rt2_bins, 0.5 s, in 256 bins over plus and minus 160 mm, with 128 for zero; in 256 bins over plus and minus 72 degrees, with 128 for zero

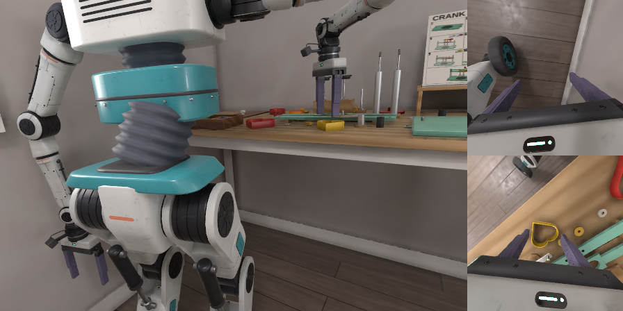R 406 -403 879, 0 0 -100, 88 48 0, 83. L 41 401 361, 0 0 -100, 0 100 0, 128. Base. Camera -530 -382 988, 91 32 -26, 31 -95 -7

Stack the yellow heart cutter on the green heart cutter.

0 128 128 106 128 128 128 85 128 128 128 128 128 128 0 128 128 128
